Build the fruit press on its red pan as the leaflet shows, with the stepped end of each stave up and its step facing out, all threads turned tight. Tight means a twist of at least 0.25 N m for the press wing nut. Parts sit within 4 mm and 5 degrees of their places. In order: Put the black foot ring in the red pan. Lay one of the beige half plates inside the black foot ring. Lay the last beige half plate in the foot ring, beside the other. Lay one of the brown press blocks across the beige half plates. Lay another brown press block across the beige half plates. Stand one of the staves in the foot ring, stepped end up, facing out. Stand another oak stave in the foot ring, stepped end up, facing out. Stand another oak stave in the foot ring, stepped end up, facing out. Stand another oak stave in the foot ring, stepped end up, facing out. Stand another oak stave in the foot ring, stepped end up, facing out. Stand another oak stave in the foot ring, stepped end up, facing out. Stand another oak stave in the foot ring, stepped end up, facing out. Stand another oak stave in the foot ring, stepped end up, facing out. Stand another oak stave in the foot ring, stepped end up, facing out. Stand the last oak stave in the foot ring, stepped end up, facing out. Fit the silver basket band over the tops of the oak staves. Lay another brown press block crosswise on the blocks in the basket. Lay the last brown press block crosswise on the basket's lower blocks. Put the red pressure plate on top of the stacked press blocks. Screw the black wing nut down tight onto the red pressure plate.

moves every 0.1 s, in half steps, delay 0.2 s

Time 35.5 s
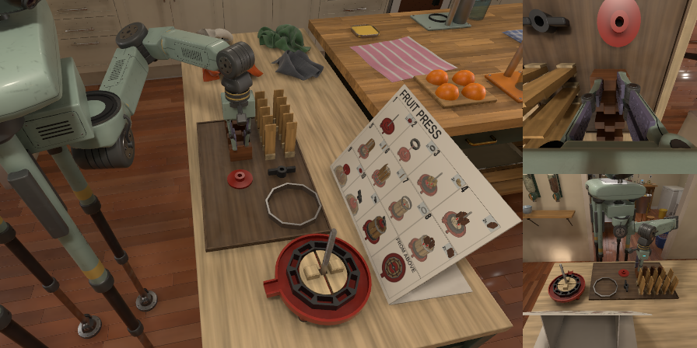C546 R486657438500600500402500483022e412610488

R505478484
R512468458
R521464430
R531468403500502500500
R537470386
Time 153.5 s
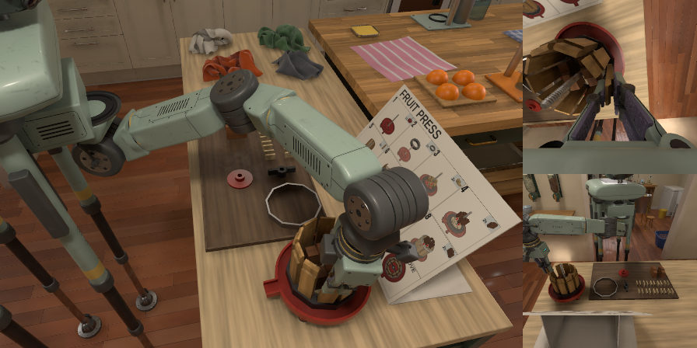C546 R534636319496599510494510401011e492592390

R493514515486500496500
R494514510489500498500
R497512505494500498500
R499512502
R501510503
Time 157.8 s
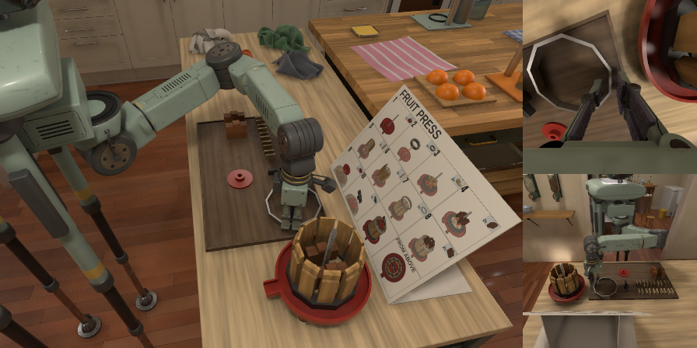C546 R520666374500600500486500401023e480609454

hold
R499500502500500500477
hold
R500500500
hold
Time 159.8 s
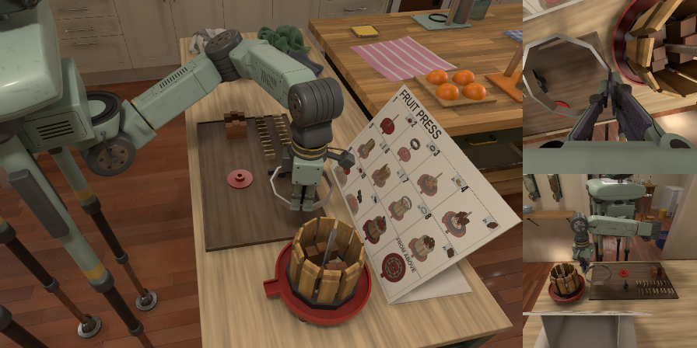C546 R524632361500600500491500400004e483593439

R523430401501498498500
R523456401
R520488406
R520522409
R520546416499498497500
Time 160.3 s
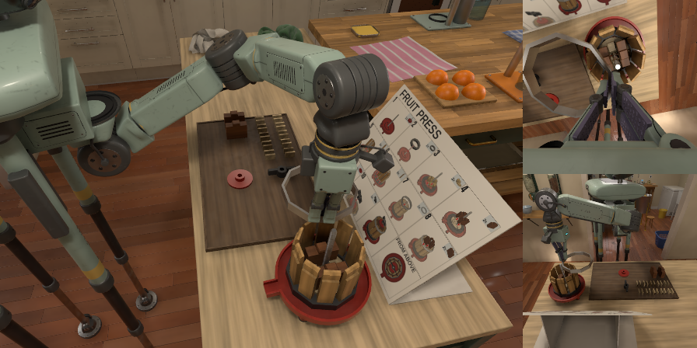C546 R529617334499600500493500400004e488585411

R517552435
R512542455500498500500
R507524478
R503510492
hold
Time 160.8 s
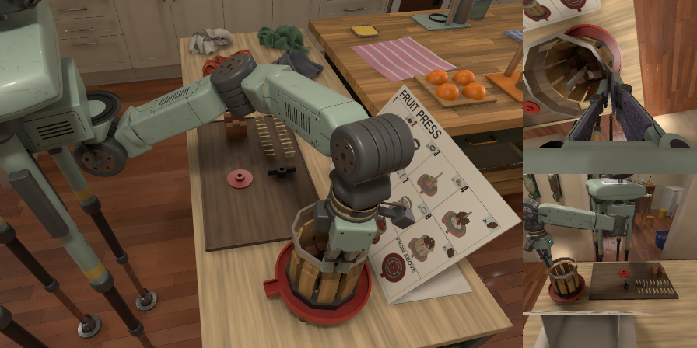C546 R532626321499600500494500400004e491590397

hold
R498508499501500498500
R498516499
R497518501501500498500
R499516502498500499500
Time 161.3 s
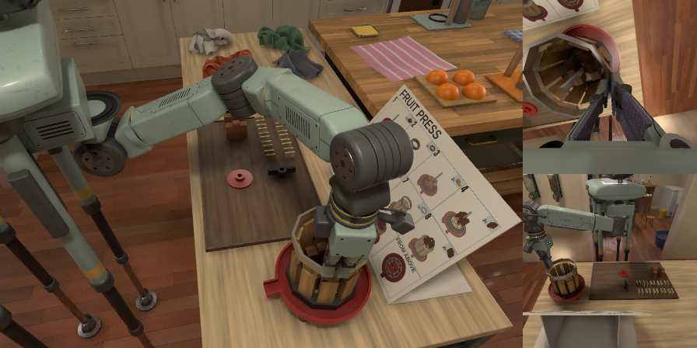C546 R532628321500600500494500400004e492590398

R501514503493500500500
R501508503487500501500
R501504503
hold
hold
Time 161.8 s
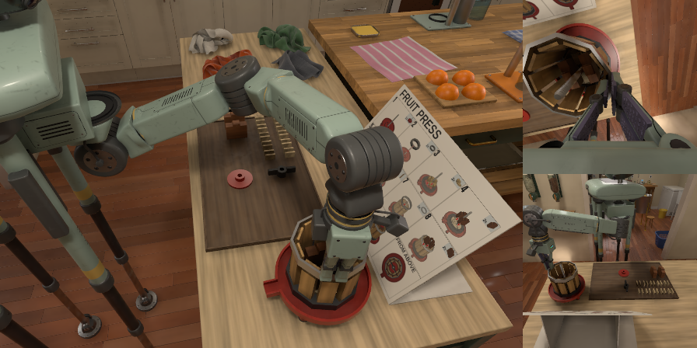C546 R532631321500600494494494400004e493592403

hold
R500500500500500500510
hold
hold
hold
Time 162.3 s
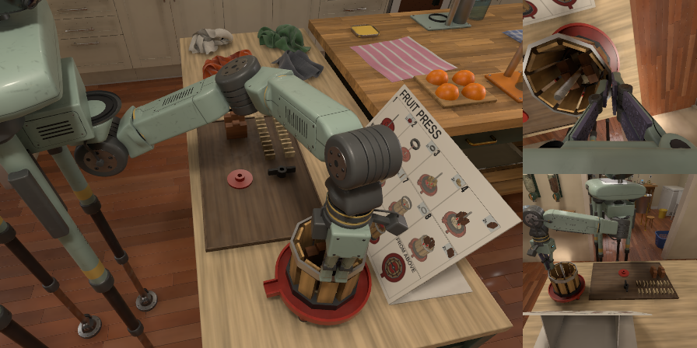C546 R532631321500600494494494400012e493592403

R500498500
R499486502
R496474507500498500500
R482474521500488500500
R467484545500478500500
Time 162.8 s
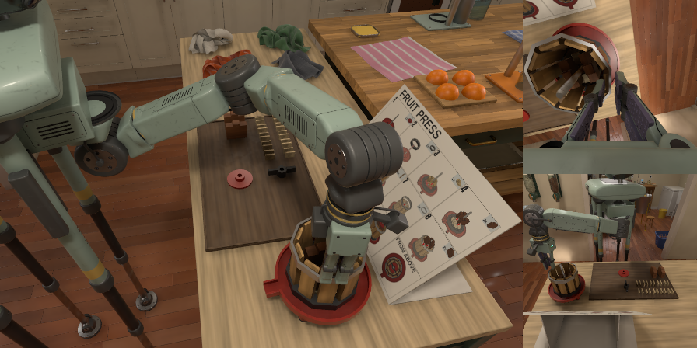C546 R531628322500600494495494400016e492591403

R450494575500466500500e481488592
R439502599500456500504e482508614
R440506616502454501500e473514625
R449510624501454503507e459510623
R461512629501458503500
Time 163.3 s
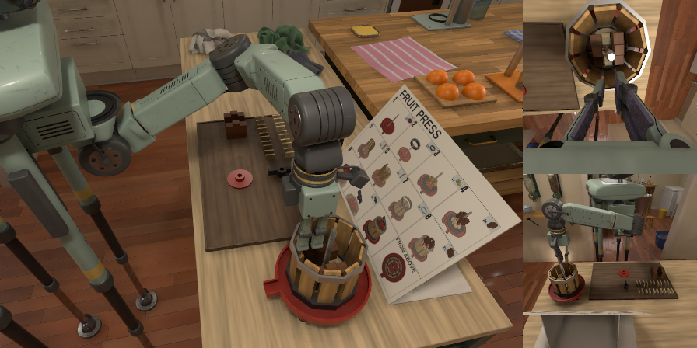C546 R518627345503600494529494404022e487590427

R466516632502460504503
R467518633504460505500
R465522629502458504504
R462524630502458504500e414518597
R460524626502460504504e411522588
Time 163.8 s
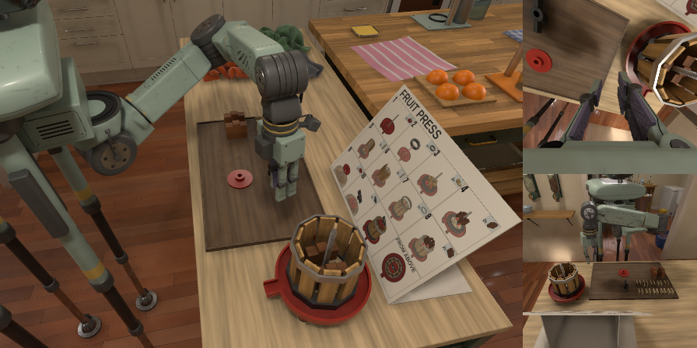C546 R508632379504600496562495422030e469591457

R459526628502458504500e404524581
R461526629502458504503e396524574
R461524632502458504500e393526564
R463524628502460504503e392528554
R463524628502458504500e388528545
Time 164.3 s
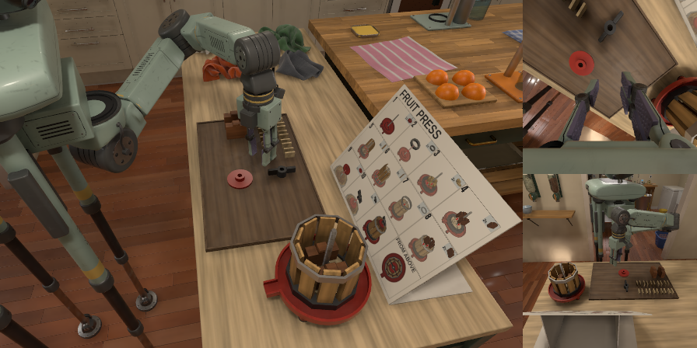C546 R498638412502600498586497449037e443598478

R462524630502458504500e387520532
R463524628502460504500e378494517
R463524628503458502500
R461524629502458501500
R463524626500460500500
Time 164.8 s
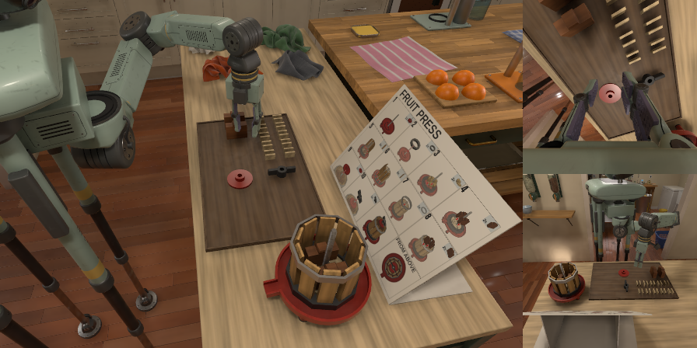C546 R489644442500600500598500481039e412601486

R463522621502462501500
R466520613502462501500
R475516588502470501500
R483512560502480501500
R493506529
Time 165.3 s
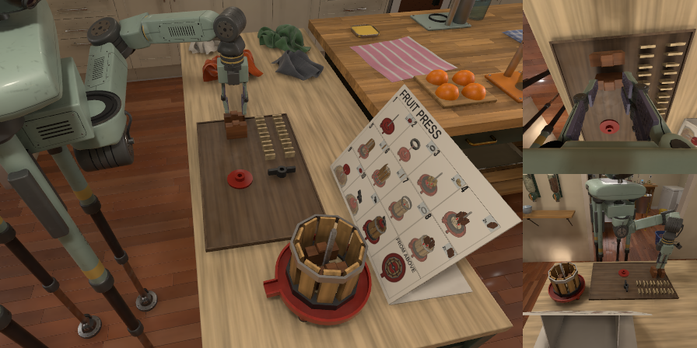C546 R480650474500600499599500516039e393606485

hold
R500500500
hold
R500502500
R503514499
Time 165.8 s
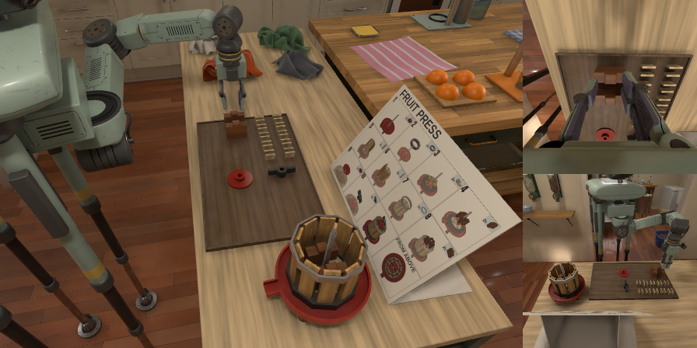C546 R479650476500600500598500518039e391606485

R504530498
R501536498e498524506
R501530498
R500518500
hold
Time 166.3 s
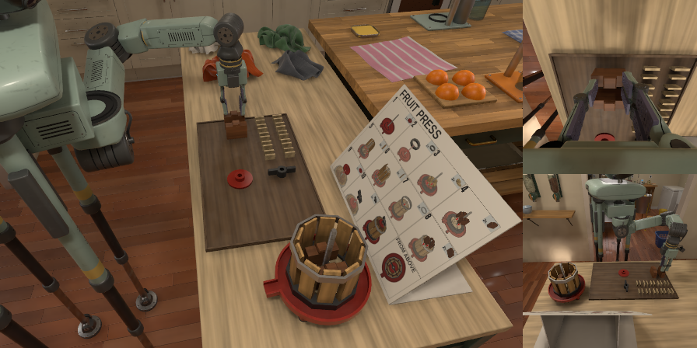C546 R479657476500600500598500518039e391610486

hold
R500502500500500500461
hold
hold
hold
hold
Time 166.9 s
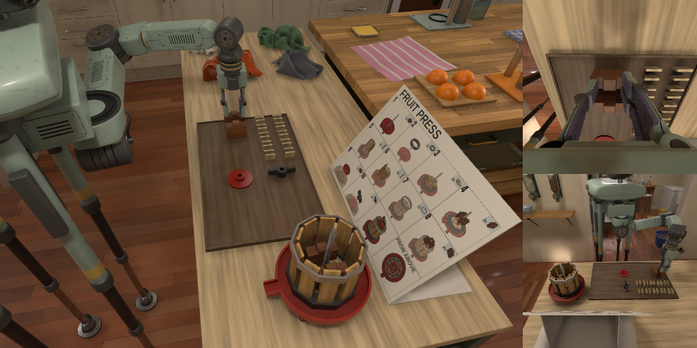C546 R480657475500600500598500518032e391611486

hold
hold
hold
hold
hold
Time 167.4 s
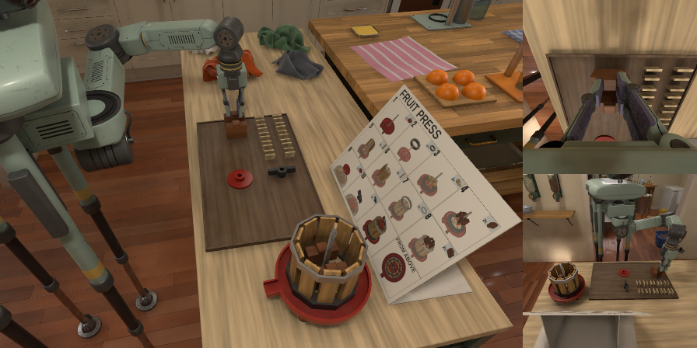C546 R479657475500600500598500518022e391611486

R501478498500502500500
R503452495500504500500
R510426485500512500500e515446488
R517416473500522500500e521428482
R527420453500528500500
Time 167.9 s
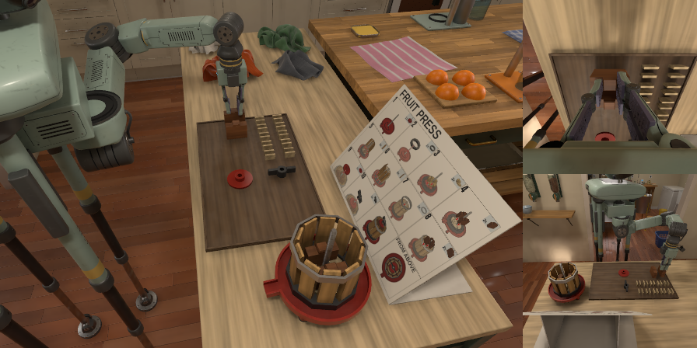C546 R480651475500600500599500516022e392605485

R534434432500534500500
R536452409500536500500
R536466390500534500500e570480497
R535476382500532500500e579490498
R533480381497532501500e584488494
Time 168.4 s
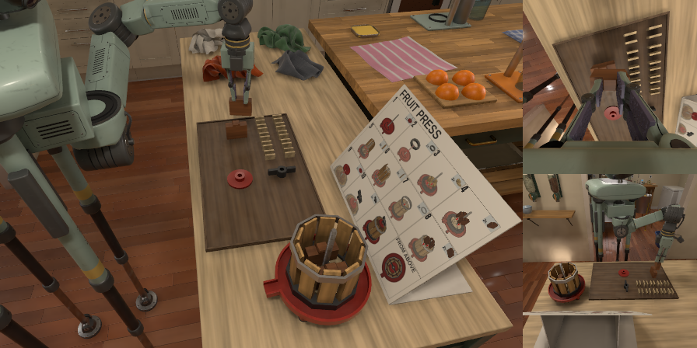C546 R488633457500600501599500488022e406593483

R533482381497532501500e586478484
R535480382498532499500e587472475
R537476379498534499500e595472466
R540474378498536499500e603478461
R538476380498534499500e609488456
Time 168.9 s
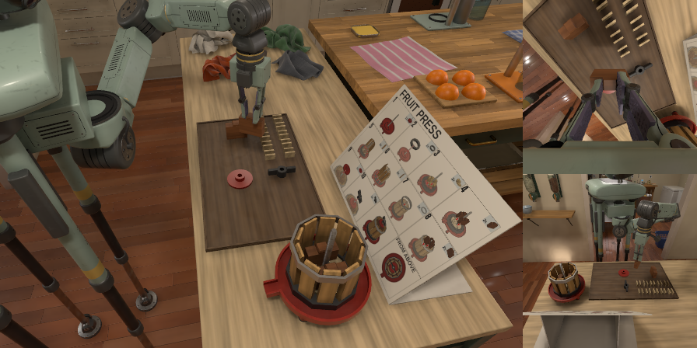C546 R498627423500600501590500456022e429587477

R537478379498534499500e612494448
R536480381500534500500e616508441
R537478379500534500500e612504429
R537480382498534499500e594492420
R537478379498534499500e583484411
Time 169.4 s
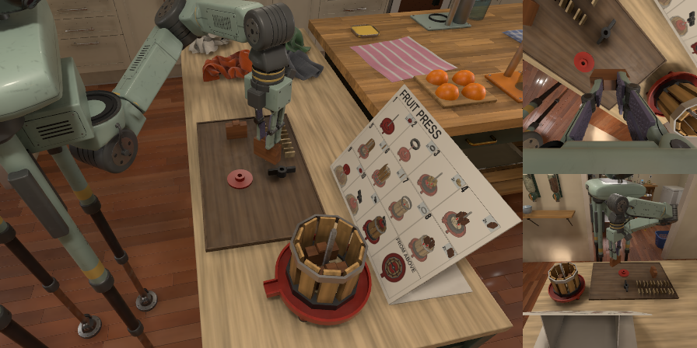C546 R506622395500600501574501433022e459586462

R536480381498534499500e573486407
R537480382498534499500e566490400
R537480382499534497500e560494394
R537482382499534497500
R540490388499532497500
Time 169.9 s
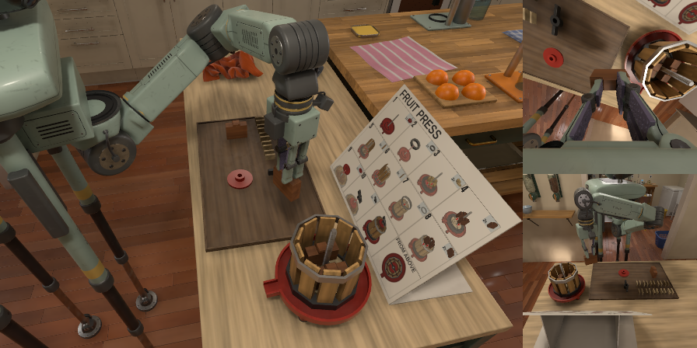C546 R517616360499600500547501412022e479583436

R543500399498528499500
R537510424498522499500
R527514451499514497500
R516508479
R508502495498502499500
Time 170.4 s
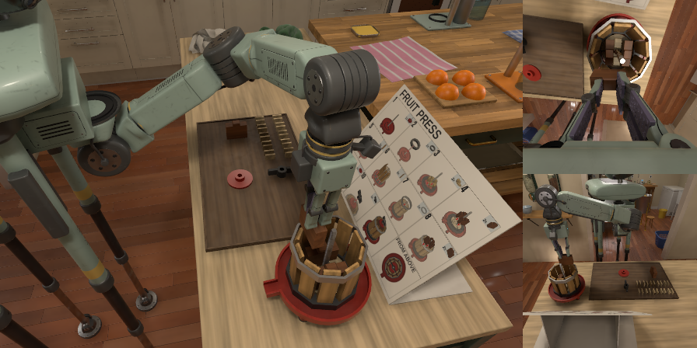C546 R526616337499600501527501404022e488584412

hold
hold
R502512501
R502522501501500498500
R502532501
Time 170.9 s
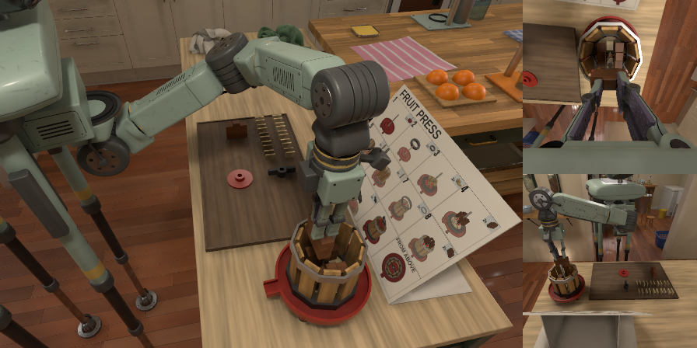C546 R527616336500600500525500403022e488585412

R502538501
R502542501
R502542501
R500536500
R498528499
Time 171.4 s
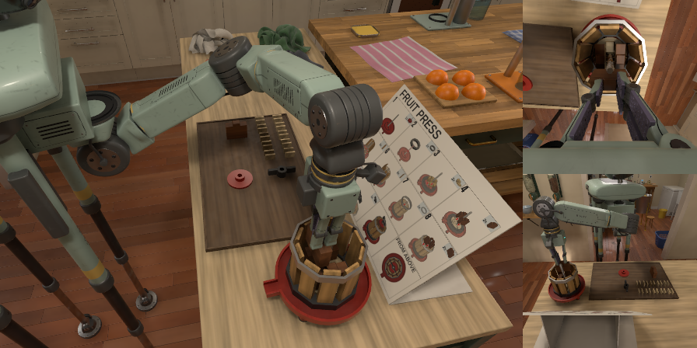C546 R527627336501600501525500403022e490589415

R500522500
R500518500
hold
hold
R500502500500500500513
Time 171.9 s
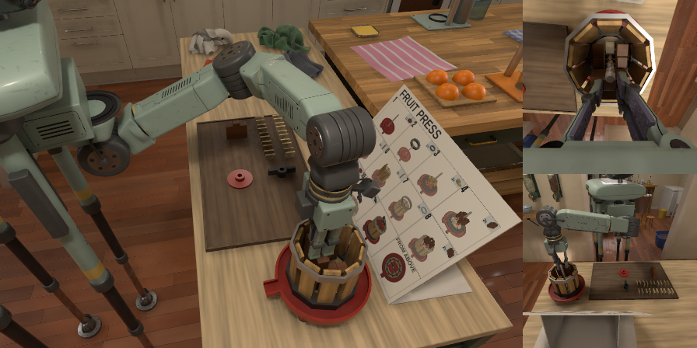C546 R527632336501600500525500403022e490591416

hold
hold
hold
R502500501
R499488502
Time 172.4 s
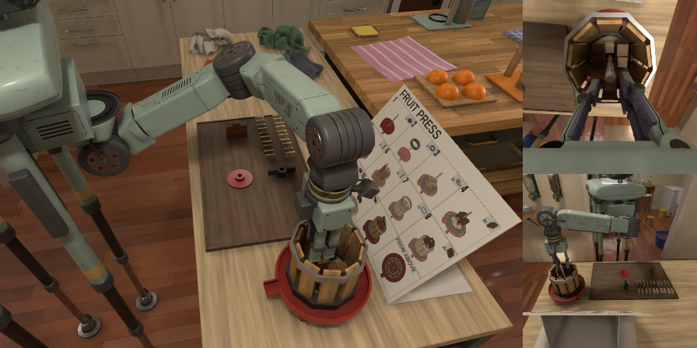C546 R527632336501600500525500403035e490591416

R493474503
R475468510500496500500
R457474523500490500500
R446488544500484500500
R441500562500478500500e472492577
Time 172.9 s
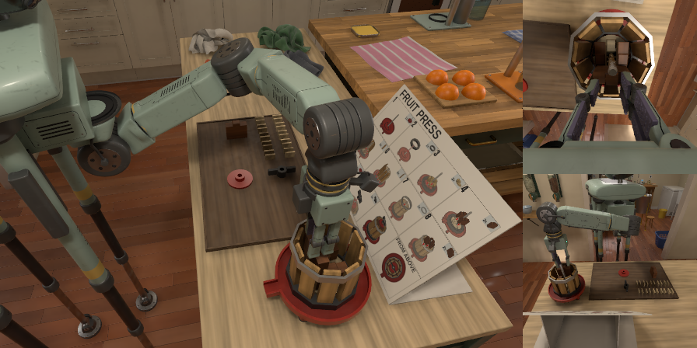C546 R524627337501600500527500404035e488587419

R450510589500468500500e464500593
R459514609501462503500e466526606
R468518622501460503500e461538610
R473522625501460503503e446530608
R469524623501458503500e429518604
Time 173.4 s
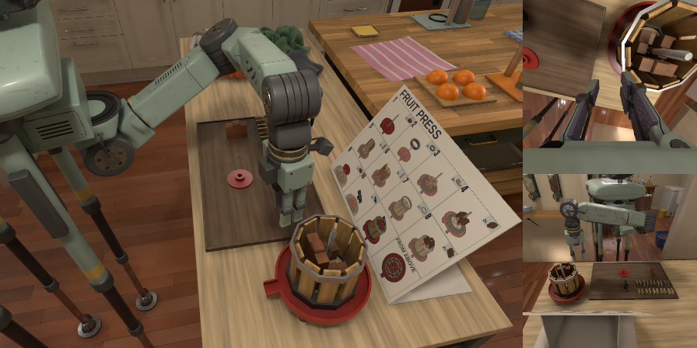C546 R511628359501600500551499414035e479590444

R465524622501458503500e419518600
R464526619502460501500e413520592
R464528619502460501500e405524586
R464526624501458503500e397526579
R465524622499458502500e394528570
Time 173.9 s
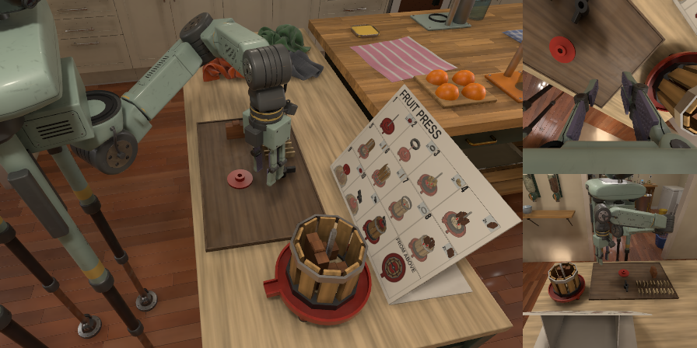C546 R502635390501600500578499438038e457596470

R465526622502458501500e390530561
R467526619502460501500e389524548
R467526623502458501500e373498533
R466524621501460503500e373496524
R465524622502460501500e385512517
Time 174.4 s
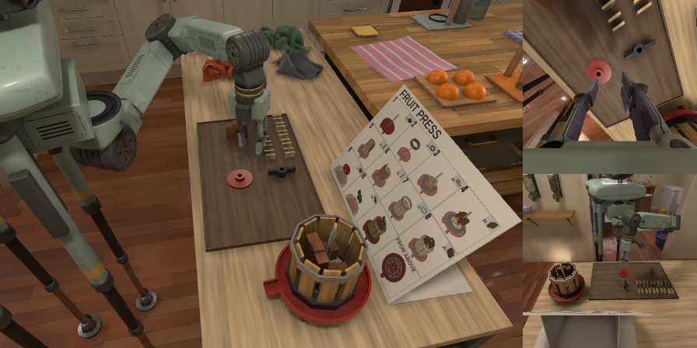C546 R492642425501600500597499475038e427602484

R466524621500460500500e400526512
R469524613500462500500e410518504
R471522602502464501500e418490491
R477516580502472501500e439482487
R484510559502480501500e460490491
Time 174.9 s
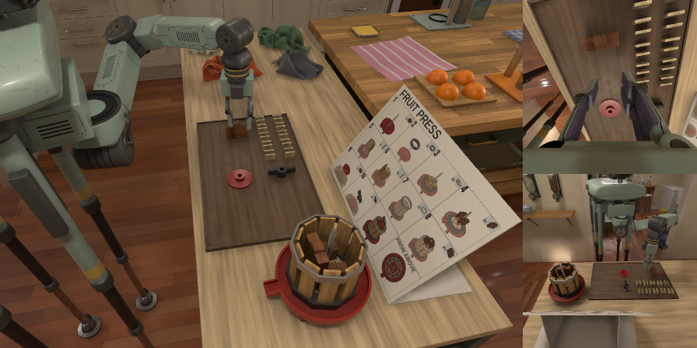C546 R484649455500600499600500510038e400604486

R493506529
hold
hold
hold
hold
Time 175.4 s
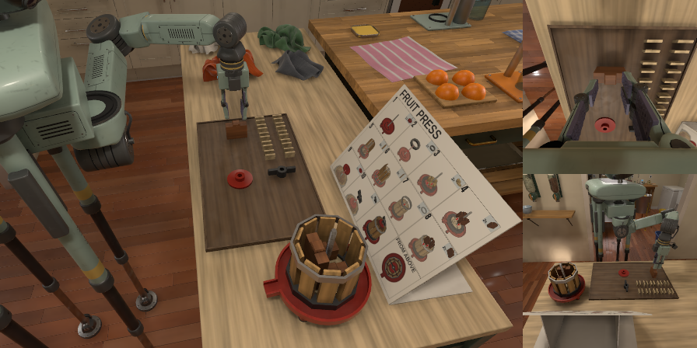C546 R481650463500600500598500518038e395603485

R501514498
R501530498
R501536498
R502530501
R501516498
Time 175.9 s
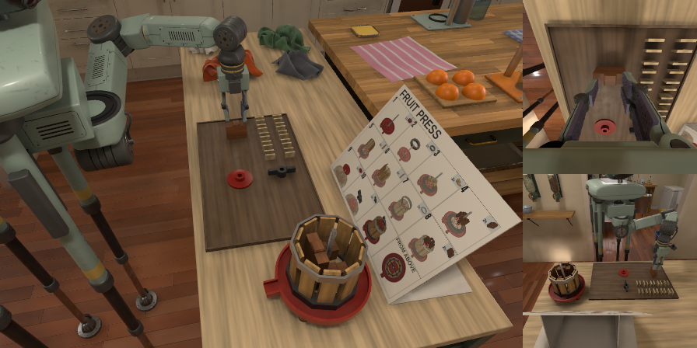C546 R482655463500600500598500518038e395605486

R500506500
hold
R500500500501500498462
hold
R500500500500500500500
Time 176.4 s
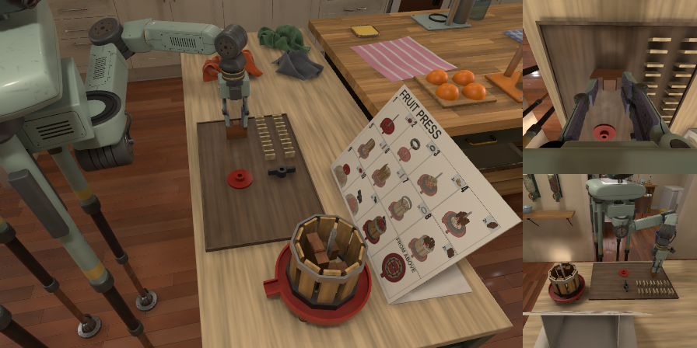C546 R482657463500600500598500518038e395606486

hold
hold
hold
hold
hold
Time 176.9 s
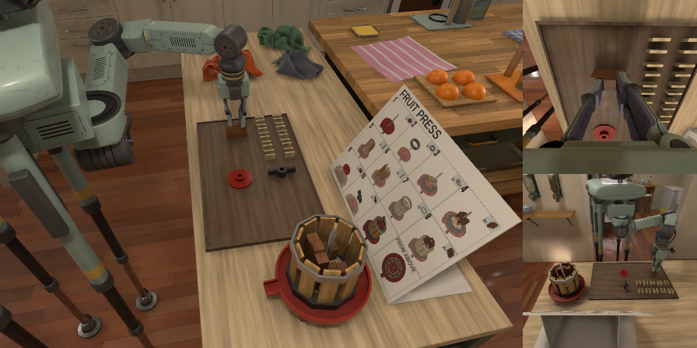C546 R482657463500600500598500518022e395606486

hold
hold
R503486495500502500500
R508472484500506500500
R521462456500514500500
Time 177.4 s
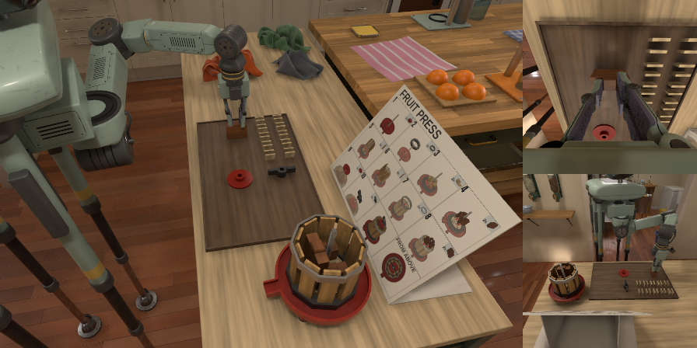C546 R482657463500600500598500518022e395606486

R536460428500524500500
R548460405500534500500
R553458394500538500500e601474493
R555456388500538500500
R557454384498540499500
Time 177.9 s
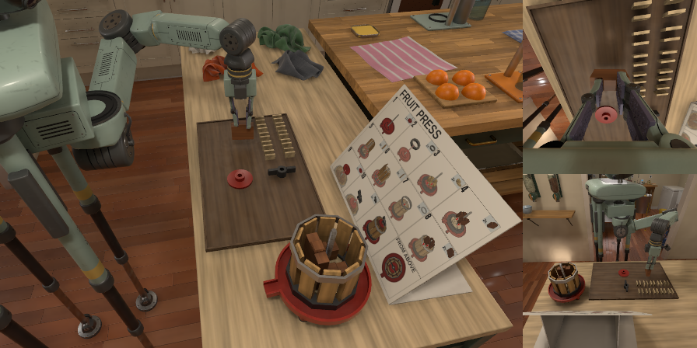C546 R490647446500600501600500498022e412598485

R556456389497538501500
R559454386497540501500
R558456387498540499500e612476448
R558456387499540497500e608478438
R558456387499538497500e604478429
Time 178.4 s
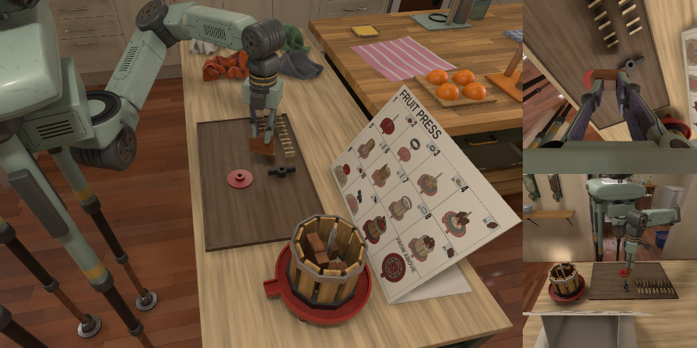C546 R505635416499600500593501463022e443590474

R559456386500538500500
R559456386500538500500
R556458389498538499500
R558456387499540497500
R558460387499540497500
